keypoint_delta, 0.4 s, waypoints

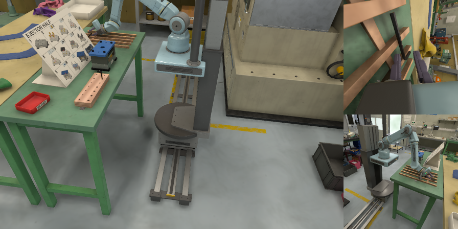R -552 755 1845, -88 46 12, -46 -89 7, 25. Base. Camera 1597, 3 63 78, 100 -4 0

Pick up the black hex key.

R491503501
